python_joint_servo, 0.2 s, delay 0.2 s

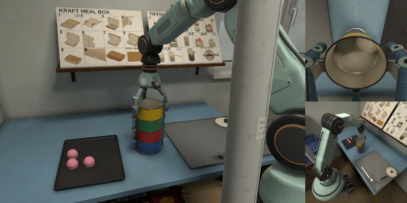R joints -19 27 90 -2 57 -39, 493 177 204, -2 0 -100, 51 86 -1, 132, tips 0 -74 147, 65 37 147, -64 37 147. Torso joints 281. Base. Camera -277 431 545, 88 -31 -37, -32 -95 3
arm.servo_j([-0.340, 0.471, 1.566, -0.041, 0.995, -0.674])
arm.gripper.move(0.132)
arm.move_thumb(0.000, -0.074, 0.147)
arm.move_index(0.065, 0.037, 0.147)
arm.move_middle(-0.064, 0.037, 0.147)
torso.move(0.281)
base.move(0.000, 0.000, 0.000)

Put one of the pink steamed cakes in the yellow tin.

arm.servo_j([-0.343, 0.423, 1.517, -0.040, 1.092, -0.675])
arm.move_thumb(0.000, -0.075, 0.147)
arm.move_index(0.064, 0.036, 0.147)
